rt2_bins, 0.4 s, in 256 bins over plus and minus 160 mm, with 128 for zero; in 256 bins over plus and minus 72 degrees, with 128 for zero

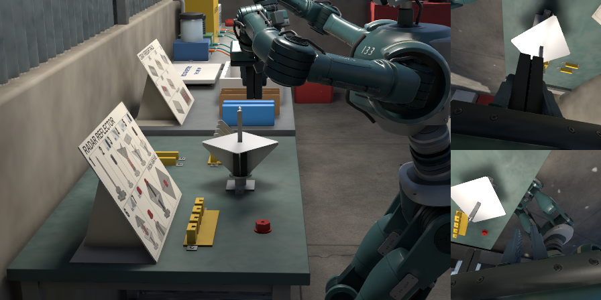R 345 -245 353, -24 24 -94, -70 -71 -1, 17. L 398 -19 321, 1 -58 -81, 100 1 0, 39. Base. Camera 301 1719 664, 10 -95 -29, -100 -9 -2

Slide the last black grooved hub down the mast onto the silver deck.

0 128 128 128 128 128 128 217 128 128 128 128 128 128 188 144 89 129
